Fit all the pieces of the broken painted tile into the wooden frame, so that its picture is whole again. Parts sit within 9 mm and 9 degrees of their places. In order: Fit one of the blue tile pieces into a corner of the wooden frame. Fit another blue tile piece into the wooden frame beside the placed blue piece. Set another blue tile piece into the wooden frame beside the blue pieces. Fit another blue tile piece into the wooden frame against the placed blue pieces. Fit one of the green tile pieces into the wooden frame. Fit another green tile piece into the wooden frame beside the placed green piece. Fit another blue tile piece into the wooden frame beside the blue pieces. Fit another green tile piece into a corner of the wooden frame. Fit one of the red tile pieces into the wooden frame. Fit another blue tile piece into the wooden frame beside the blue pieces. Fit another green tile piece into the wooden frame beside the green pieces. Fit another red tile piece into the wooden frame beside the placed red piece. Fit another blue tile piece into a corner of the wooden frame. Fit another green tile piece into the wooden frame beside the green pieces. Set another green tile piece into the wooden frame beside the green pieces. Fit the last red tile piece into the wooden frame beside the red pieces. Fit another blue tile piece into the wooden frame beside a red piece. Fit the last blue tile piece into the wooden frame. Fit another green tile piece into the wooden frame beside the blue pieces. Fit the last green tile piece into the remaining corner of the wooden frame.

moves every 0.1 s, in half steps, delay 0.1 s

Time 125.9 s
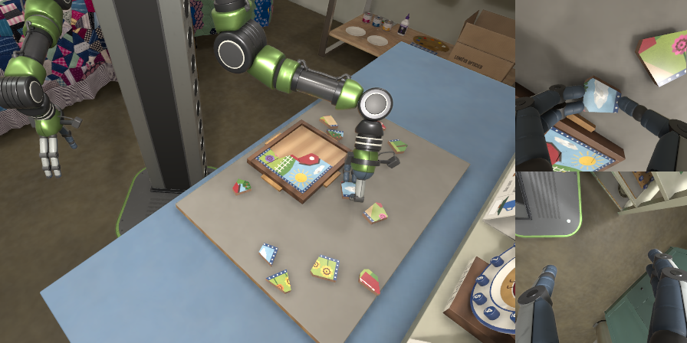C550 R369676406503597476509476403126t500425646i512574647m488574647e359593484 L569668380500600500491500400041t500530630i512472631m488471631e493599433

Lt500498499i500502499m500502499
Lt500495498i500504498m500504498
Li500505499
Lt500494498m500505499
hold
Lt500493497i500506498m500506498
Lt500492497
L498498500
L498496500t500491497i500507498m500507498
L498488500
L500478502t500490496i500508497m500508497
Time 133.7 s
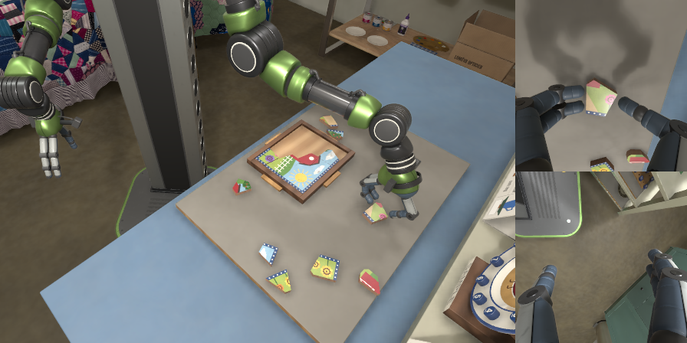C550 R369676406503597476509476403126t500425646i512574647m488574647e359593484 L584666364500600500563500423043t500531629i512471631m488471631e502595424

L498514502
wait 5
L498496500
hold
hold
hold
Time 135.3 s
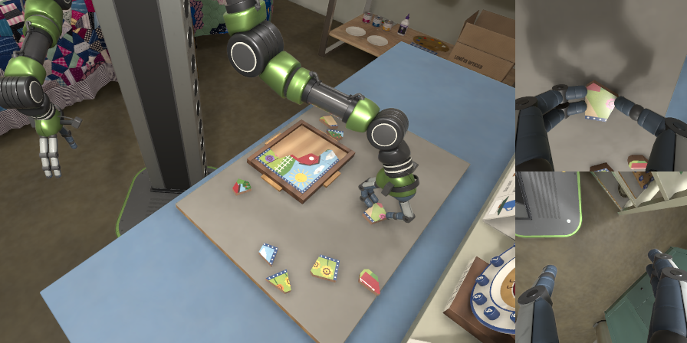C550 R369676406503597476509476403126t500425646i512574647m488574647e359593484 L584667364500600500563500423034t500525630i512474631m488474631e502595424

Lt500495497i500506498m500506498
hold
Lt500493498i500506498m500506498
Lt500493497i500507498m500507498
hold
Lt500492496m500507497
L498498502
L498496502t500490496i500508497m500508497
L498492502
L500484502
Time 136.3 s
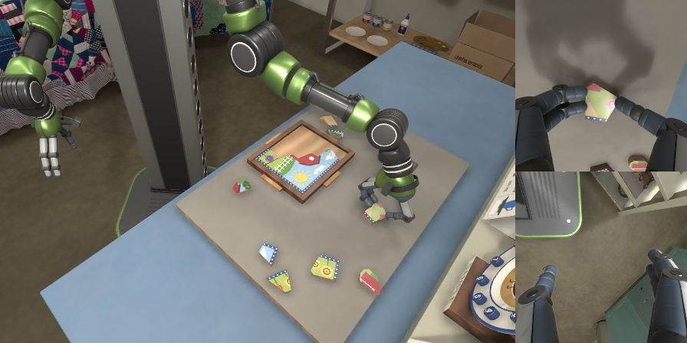C550 R369676406503597476509476403126t500425646i512574647m488574647e359593484 L584667364500600500563500423034t500526629i512475631m488475631e502595424

L498472502t500489495i500509497m500509496
L496458504500502500500
L482454514500510500500
L462458530500524500500
L435470551500542500500
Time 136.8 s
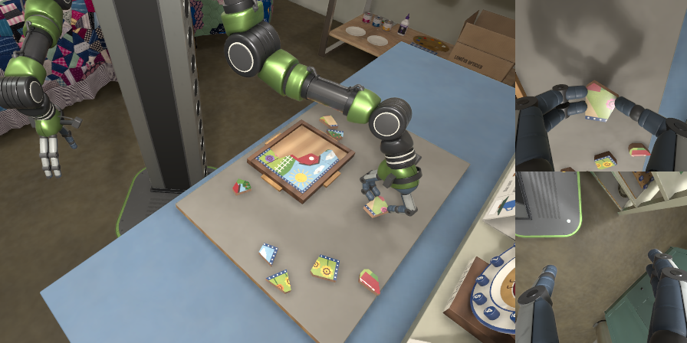C550 R369676406503597476509476403126t500425646i512574647m488574647e359593484 L582659366500600500559500419034t500526629i512475631m488475631e499597426

L409484571500560500500
L391494585500572500500
L381498593498578502500
L377498597498580502500
L377498597500580502500
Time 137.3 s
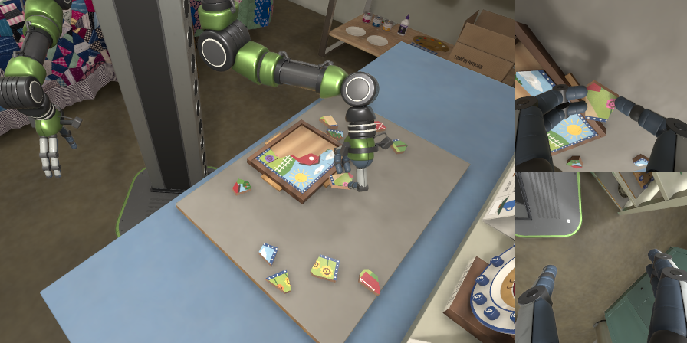C550 R369676406503597476509476403126t500425646i512574647m488574647e359593484 L561658382500600500515500401034t500526629i512475631m488475631e483601437

L377500595500580502500
L379504595500580502500
L387508589500574502500
L401510577502564502500
L425510557502548502500
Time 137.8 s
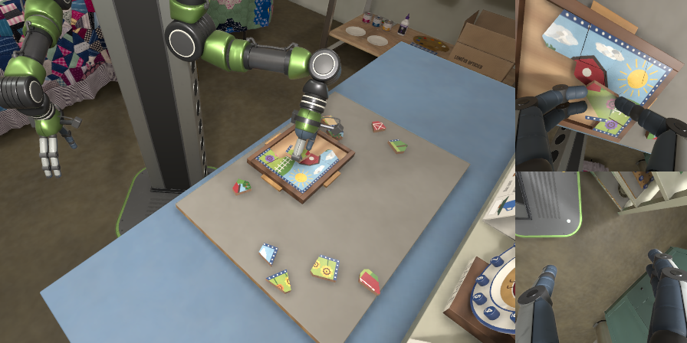C550 R369676406503597476509476403126t500425646i512574647m488574647e359593484 L532658405500600499452499412034t500526629i512475631m488475631e458600447

L454510535502530502500
L478508518
hold
L498502504
hold
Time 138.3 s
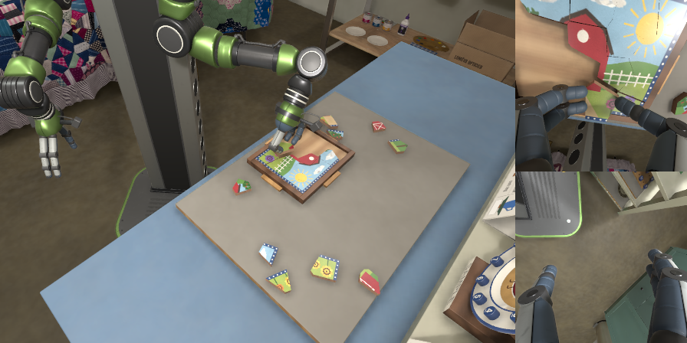C550 R369676406503597476509476403126t500425646i512574647m488574647e359593484 L526660409500600500441500420034t500526629i512475631m488475631e454599448

hold
L500500500500502500500
hold
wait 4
L502500502
hold
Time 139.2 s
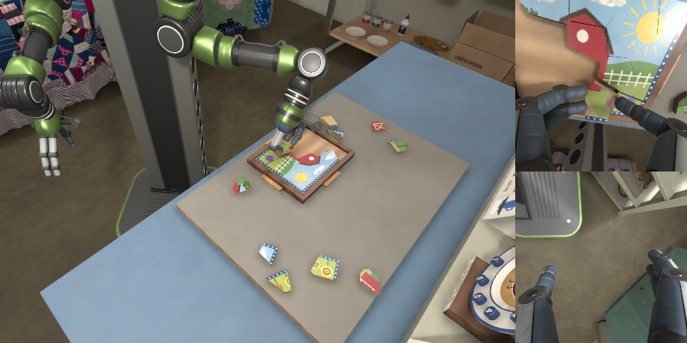C550 R369676406503597476509476403126t500425646i512574647m488574647e359593484 L526660409500600500440500420034t500526629i512475631m488475631e454599448

hold
L500500500
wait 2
L498502502
L498506502
L498512502
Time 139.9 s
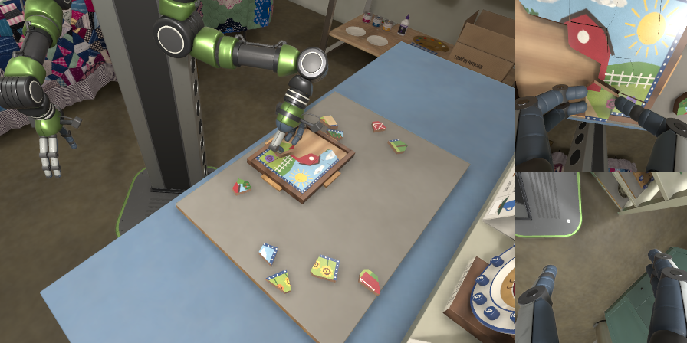C550 R369676406503597476509476403126t500425646i512574647m488574647e359593484 L526661410500600500440500420034t500526629i512475631m488475631e454599447

L500514502
L500514500
L500512500
L498510498
L498508498
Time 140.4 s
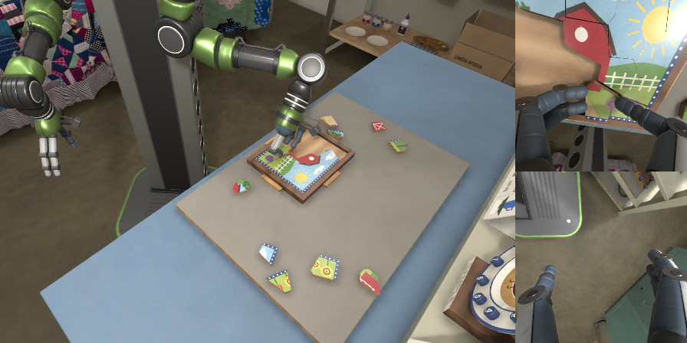C550 R369676406503597476509476403126t500425646i512574647m488574647e359593484 L526664410500600500440500420034t500526629i512475631m488475631e455599447

L496504496
L496502496
hold
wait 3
Lt500494498i500505499m500505498
Lt500499500i500501500m500501500
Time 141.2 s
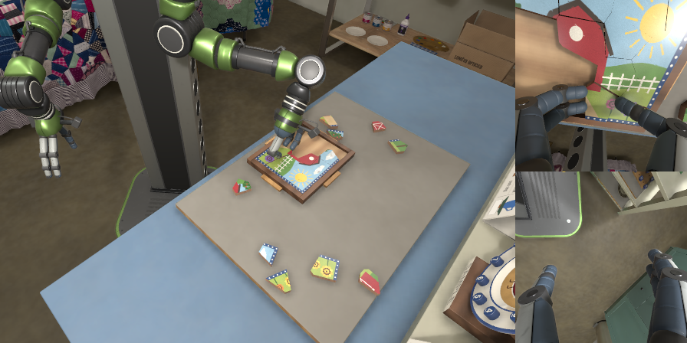C550 R369676406503597476509476403126t500425646i512574647m488574647e359593484 L526664409500600500440500420034t500526629i512475631m488475631e454599448

Lt500502500i500498500m500498500
Lt500503500i500497500m500497500
Li500497500m500496500
Lm500498500
hold
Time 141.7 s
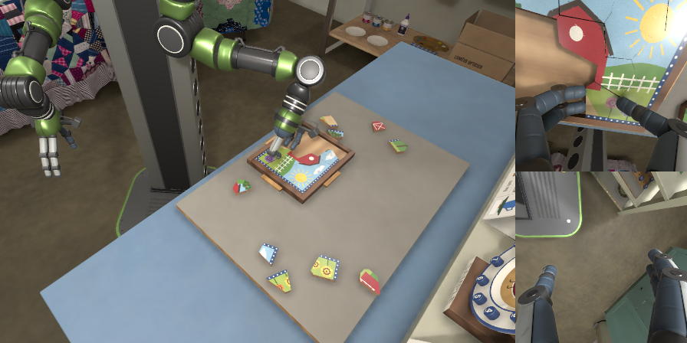C550 R369676406503597476509476403126t500425646i512574647m488574647e359593484 L526664409500600500440500420040t500529629i512472631m488472631e454599448

hold
L500496500
L500492500m500500499
L504482504498502496500
L512474508496506492500
L530466518492520482500
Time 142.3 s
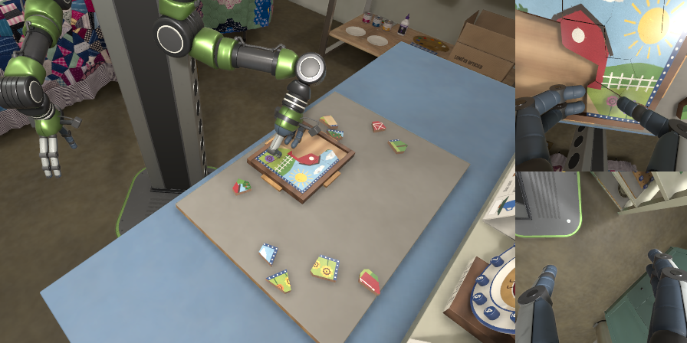C550 R369676406503597476509476403126t500425646i512574647m488574647e359593484 L526662409501600499439500420040t500529629i512472631m488472630e454599448

L554464529490538466500
L578468543493558452500
L599476553503574442500
L617484559519584444500
L625490561535592452500
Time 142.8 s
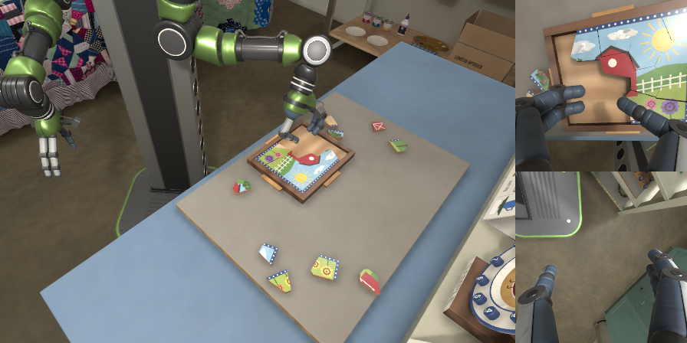C550 R369676406503597476509476403126t500425646i512574647m488574647e359593484 L542656417530595489416521449040t500529629i512472631m488472630e454599445

L629494561546596465500
L631498561556598477500
L631500559560600491500
L631502559560604505500
L627506557556604519500
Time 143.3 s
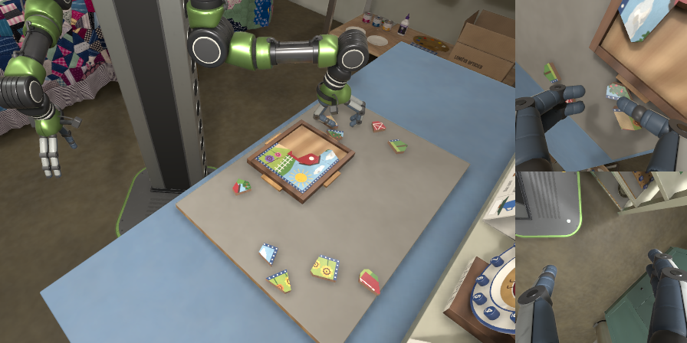C550 R369676406503597476509476403126t500425646i512574647m488574647e359593484 L572655431543590493415543531040t500529629i512472631m488472630e475601442

L621512555548602535500
L611516549535596546500
L598518545523586552500
L574516535513566546500
L546512521508542532500
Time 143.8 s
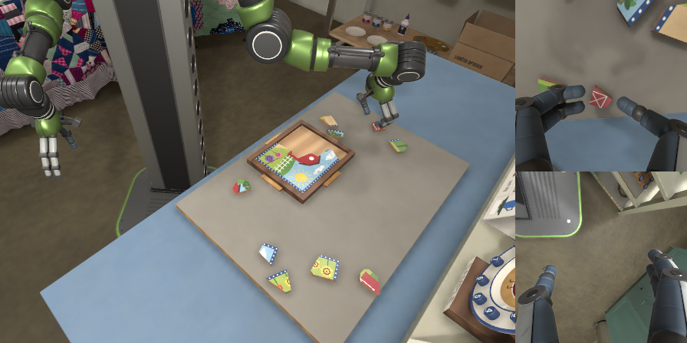C550 R369676406503597476509476403126t500425646i512574647m488574647e359593484 L598659443507600498460504592040t500529629i512472631m488472630e516591437

L520506510504522516500
hold
hold
hold
hold
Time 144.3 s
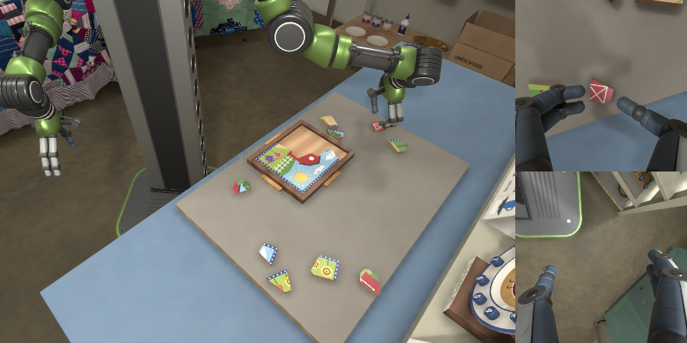C550 R369676406503597476509476403126t500425646i512574647m488574647e360593484 L601660445499600500469500595040t500529629i512472631m488472630e522588437

L500512500t500497500i500503499m500503500
L500524500m500502500
L500530500m500502500
L500530502t500497499i500503499m500502499
L498524502t500500501i500501500m500501500
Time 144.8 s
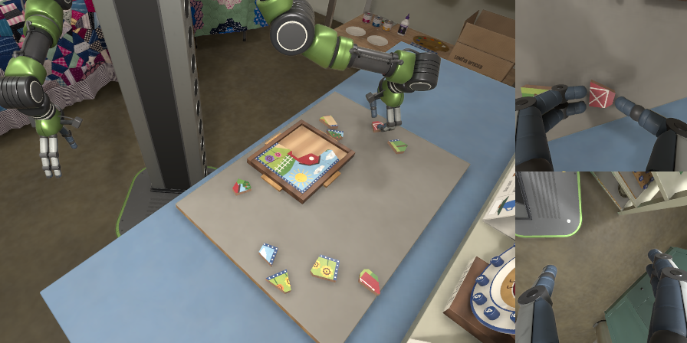C550 R369676406503597476509476403126t500425646i512574647m488574647e359593484 L601665445499600500469500595035t500526629i512475630m488474630e524587437

L498518502t500501501
hold
L500504500
hold
hold
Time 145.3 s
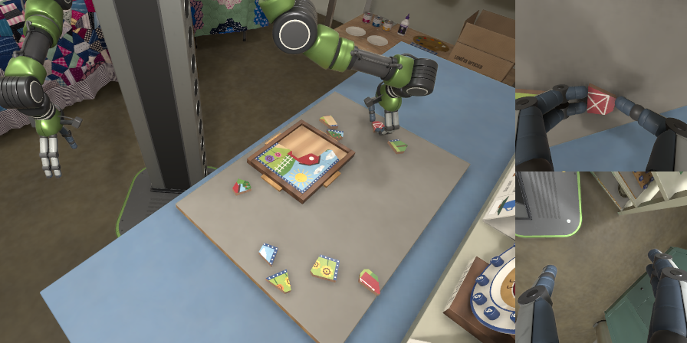C550 R369676406503597476509476403126t500425646i512574647m488574647e359593484 L601668445500600500469500595035t500527630i512475630m488475630e525586437

hold
hold
hold
L496498500
Lt500500499
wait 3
L498496500t500496500i500505500m500505500
hold
